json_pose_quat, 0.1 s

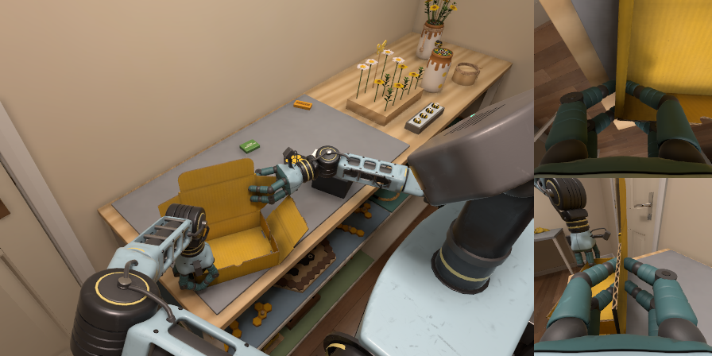R 544 -107 150, 37 92 -12, 92 -38 -7, 0, tips 19 -7 130, 19 6 130, -19 7 130, -19 -6 131. L 500 123 44, 1 0 -100, -37 -93 0, 3, tips 19 6 126, 19 -13 128, -19 -5 127, -19 5 128. Base. Camera 40 360 846, 51 -52 -69, -72 -70 0
{"right": {"position": [0.544, -0.107, 0.150], "rotation": [0.394, -0.634, -0.396, -0.536], "gripper": 0.000, "thumb": [0.019, -0.007, 0.130], "index": [0.019, 0.006, 0.130], "middle": [-0.019, 0.007, 0.130], "ring": [-0.019, -0.006, 0.131]}, "left": {"position": [0.500, 0.123, 0.044], "rotation": [0.001, 0.982, -0.191, 0.003], "gripper": 0.003, "thumb": [0.019, 0.006, 0.126], "index": [0.019, -0.013, 0.128], "middle": [-0.019, -0.005, 0.127], "ring": [-0.019, 0.005, 0.128]}, "base": [0.000, 0.000, 0.000]}

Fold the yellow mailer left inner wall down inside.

{"right": {"position": [0.545, -0.106, 0.147], "rotation": [0.396, -0.637, -0.395, -0.530], "thumb": [0.019, -0.010, 0.130], "index": [0.019, 0.009, 0.130], "middle": [-0.019, 0.010, 0.130], "ring": [-0.019, -0.009, 0.131]}, "left": {"position": [0.500, 0.122, 0.041], "rotation": [0.002, 0.981, -0.192, -0.001], "gripper": 0.000, "thumb": [0.019, -0.011, 0.115], "index": [0.019, 0.022, 0.103], "middle": [-0.019, 0.026, 0.102], "ring": [-0.019, -0.029, 0.099]}}
